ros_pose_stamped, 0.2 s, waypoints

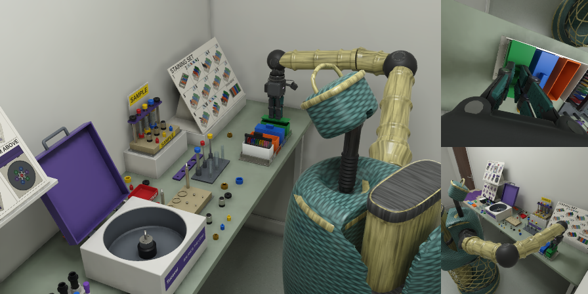R 742 -460 904, -8 8 -99, -40 91 11, 11. Base. Camera -598 977 1922, 66 -55 -52, -65 -76 -2
pose: {position: {x: 0.7424, y: -0.4598, z: 0.9038}, orientation: {x: 0.207, y: -0.977, z: -0.048, w: 0.030}}
gripper: {position: 0.0113}
base: {forward: 0.0000, left: 0.0000, turn_left: 0.000}

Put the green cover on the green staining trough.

pose: {position: {x: 0.7431, y: -0.4595, z: 0.8992}, orientation: {x: 0.207, y: -0.977, z: -0.048, w: 0.030}}
gripper: {position: 0.0067}
